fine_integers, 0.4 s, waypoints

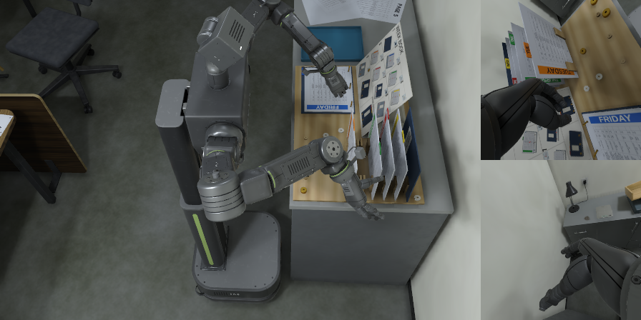R 496 -344 551, 83 20 -53, -4 -91 -41, 81, tips 13 -10 103, 18 89 104, 3 90 105, -11 90 102, -24 88 86. L 439 323 234, 16 51 -85, -49 78 38, 13, tips 13 -26 105, 17 -52 105, 3 -53 105, -10 -53 103, -23 -54 91. Base. Camera 262 -961 1624, -10 56 -82, 99 7 -8
49593,-34350,55064,-24533,3336,-12813,8060,1252,-1037,10329,1775,8899,10427,330,8962,10528,-1055,8990,10218,-2363,8785,8575,43881,32315,23357,-6573,26938,6850,1325,1304,-2642,10452,1750,-5199,10513,340,-5254,10492,-1021,-5263,10258,-2284,-5417,9134,0,0,0

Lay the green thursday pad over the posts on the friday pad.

49595,-34353,55062,-24536,3338,-12798,8060,1252,-1034,10329,1776,8898,10428,329,8961,10529,-1056,8989,10218,-2363,8785,8576,49236,25591,28560,-12909,27027,3787,1284,1299,-2639,10452,1725,-5174,10510,386,-5213,10512,-1017,-5246,10252,-2320,-5330,9128,2,-6,-2
